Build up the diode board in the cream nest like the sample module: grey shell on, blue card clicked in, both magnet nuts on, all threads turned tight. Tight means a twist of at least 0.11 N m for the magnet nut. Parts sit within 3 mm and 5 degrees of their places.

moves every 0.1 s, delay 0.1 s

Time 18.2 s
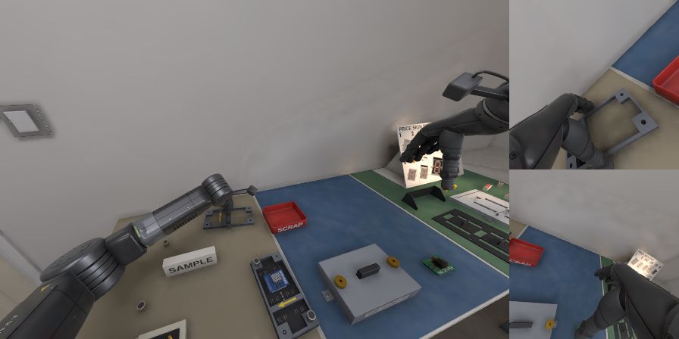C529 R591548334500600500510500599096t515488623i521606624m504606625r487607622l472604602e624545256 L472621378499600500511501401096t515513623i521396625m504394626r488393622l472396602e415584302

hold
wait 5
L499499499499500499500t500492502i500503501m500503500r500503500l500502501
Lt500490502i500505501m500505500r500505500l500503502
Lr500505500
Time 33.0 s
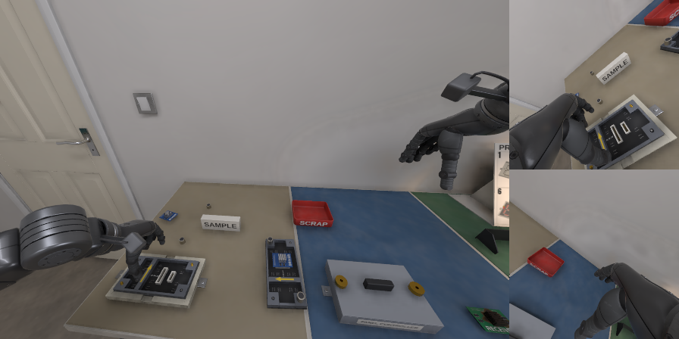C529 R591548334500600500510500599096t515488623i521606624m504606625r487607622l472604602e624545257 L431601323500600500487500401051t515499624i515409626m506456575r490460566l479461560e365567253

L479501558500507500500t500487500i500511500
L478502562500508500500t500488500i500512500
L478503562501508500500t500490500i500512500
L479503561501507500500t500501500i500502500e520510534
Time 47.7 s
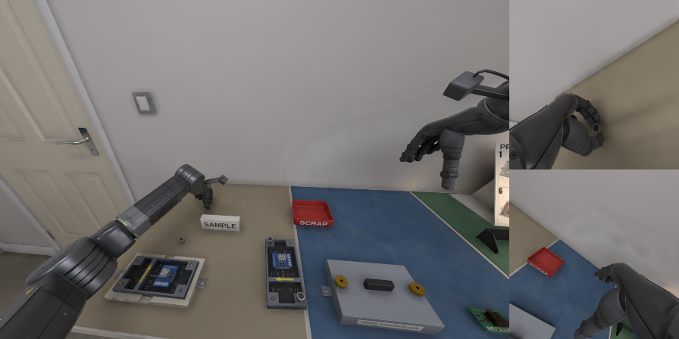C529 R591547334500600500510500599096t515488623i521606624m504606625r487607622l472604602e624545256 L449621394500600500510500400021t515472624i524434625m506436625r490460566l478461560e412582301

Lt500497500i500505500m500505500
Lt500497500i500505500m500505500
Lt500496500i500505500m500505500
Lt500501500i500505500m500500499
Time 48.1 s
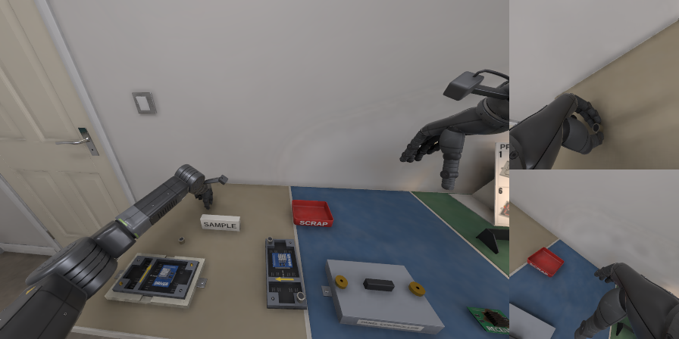C529 R591547334500600500510500599096t515488623i521606624m504606625r487607622l472604602e624545256 L449621394500600500510500400013t515469624i524440625m506441626r490460566l478461560e412582301

Lm500499499
Lt500494498i499502499m500504498r500500499l500500499
Lt501488497i499502498m500506498r500500497l501500497
Lt501491498i499500499m500504499
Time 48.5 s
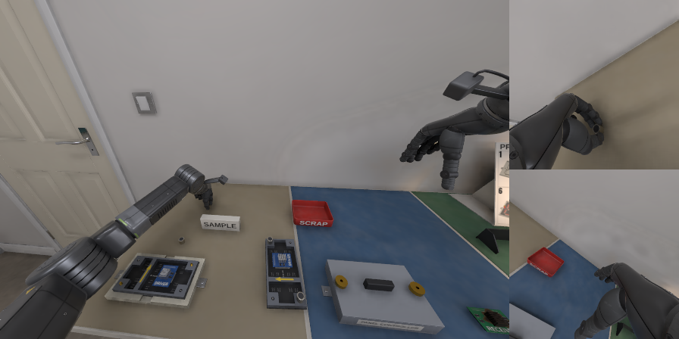C529 R591547334500600500510500599096t515488623i521606624m504606625r487607622l472604602e624545256 L449621394500600500510500400012t515470624i524443626m506442625r490460566l478461560e412582301

L499495499t501491498i499502499m500504499r500500497l501499497
L499488499t500491498i499504499m499505499r500500497l501500497
L500474498m499506498l501500498
L500459497499499500500r500500497l500500498
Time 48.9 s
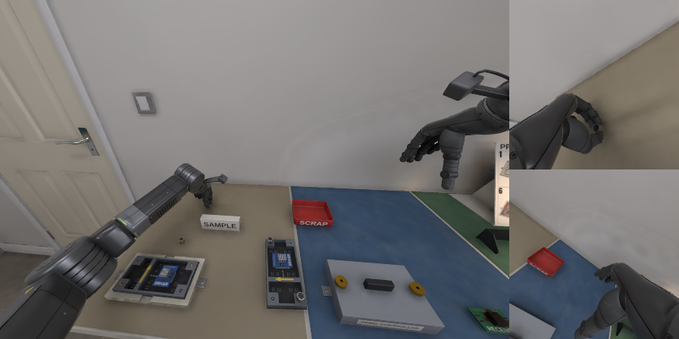C529 R591547334500600500510500599096t515488623i521606624m504606625r487607622l472604602e624545256 L448619394500600500510500400011t516468624i523442625m506442626r490460562l479460556e412582301

L501453486499491500500l500500498e497479503
L502459469500480500500
L502475452500470501500t500490497r500499497l500499498
L502490444500464500500t500489497i500505498m500506497
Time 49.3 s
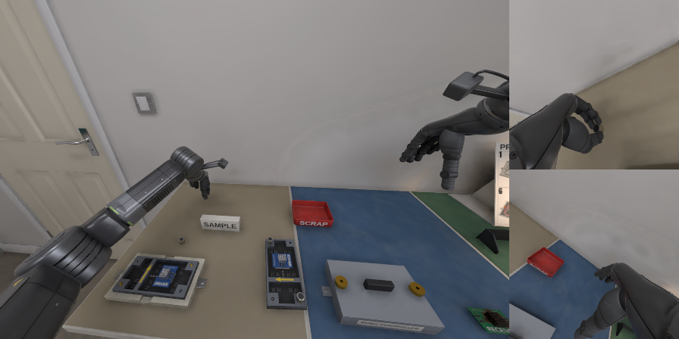C529 R591548334500600500510500599096t515488623i521606624m504606625r487607622l472604602e624545256 L449603388500600500522500402010t516468624i523442625m506443626r490460560l479461554e410575302

L503499446499465500500t500488496
L502502454499469500500t500487496i499506498m500507497r500499499l500499499e503507500
L503501462499475500500i499505499e500492502
L503502463499476500500r500499499l500499499e492464503
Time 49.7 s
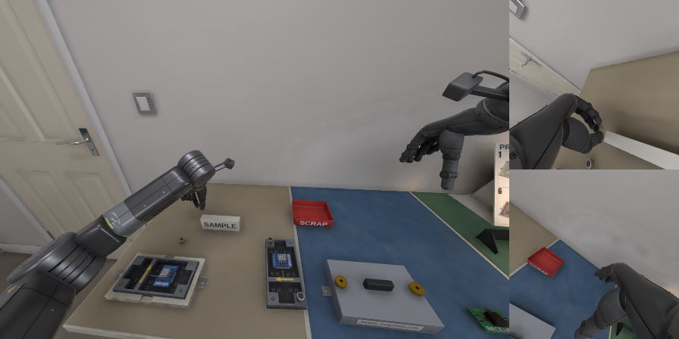C529 R591548334500600500510500599096t515488623i521606624m504606625r487607622l472604602e624545256 L450601368500600500563500423010t516468624i524443625m506443625r490459557l478459552e408578301

L502501460499474500500r500499499e489441502
L501502456499471500500e494435501
L501503452499468500500e502440500
L502503447498465500500e508446499
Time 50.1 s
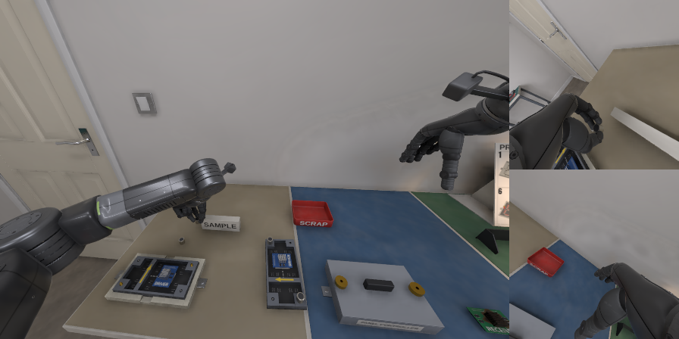C529 R591548334500600500510500599096t515488623i521606624m504606625r487607622l472604602e624545256 L452602353500600501586500450010t515468624i524443625m506443626r490458556l478458551e405560301

L502505445498463500500e510459499
L502511448499466500500e509472499
L501517459499473500500e510480500
L500518479499486500500e509488501
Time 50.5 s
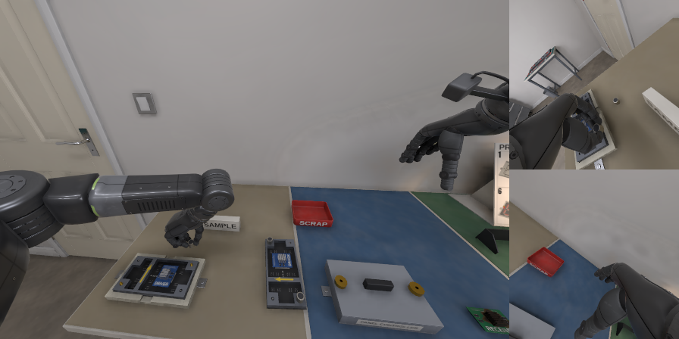C529 R591548334500600500510500599096t515488623i521606624m504606625r487607622l472604602e624545256 L452604332500600501600500495010t515468624i524443626m506443626r490458556l478458551e408543301

L499516492e505495501
L499509498499499499500e504498501
hold
hold
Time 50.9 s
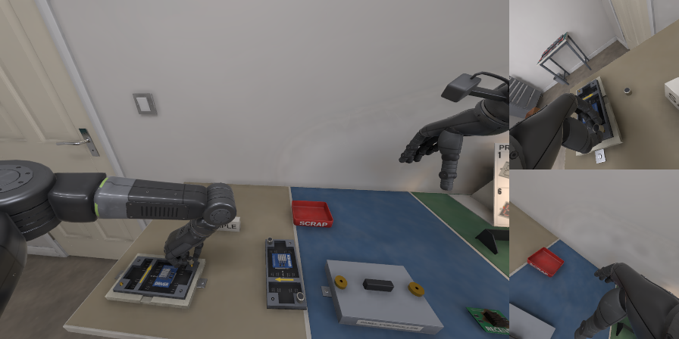C529 R591548334500600500510500599096t515488623i521606624m504606625r487607622l472604602e624545256 L452611327500600500600500508010t515468624i524443626m506443626r490458556l478458551e410540301

Lm500508496
hold
L499500499
L498502498e503496500
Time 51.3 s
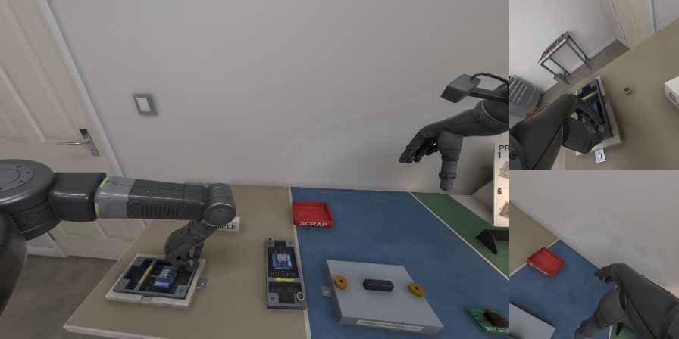C529 R591548334500600500510500599096t515488623i521606624m504606625r487607622l472604602e624545256 L452611327500600500600500508010t515468624i524443625m507443625r490458556l478458551e410539301

L498503498e505493500
L499503498e505493500
L500503499e505493500
L500503499e504494500
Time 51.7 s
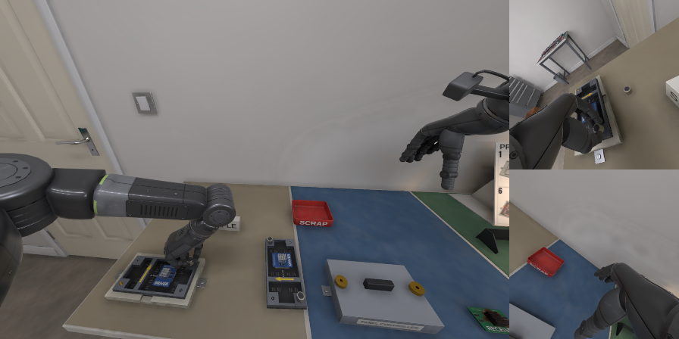C529 R591548334500600500510500599096t515488623i521606624m504606625r487607622l472604602e624545256 L452612326500600500600500508010t515468624i524443625m507443625r490458556l478458551e411537300

L499504499e505495501
L499504499e504496501
L499499499e500501500
hold
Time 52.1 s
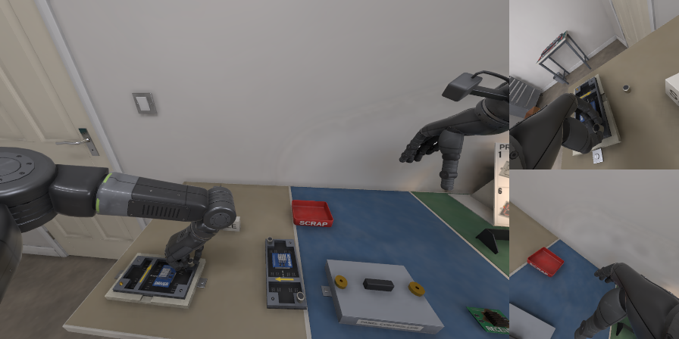C529 R591548334500600500510500599096t515488623i521606624m504606625r487607622l472604602e624545256 L452614326500600500600500508010t516468624i524443626m507443625r490458556l478458551e413535301

L499499499
hold
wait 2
L499499498
L499499498501502500500t501485495i498507497m499509495r499499500
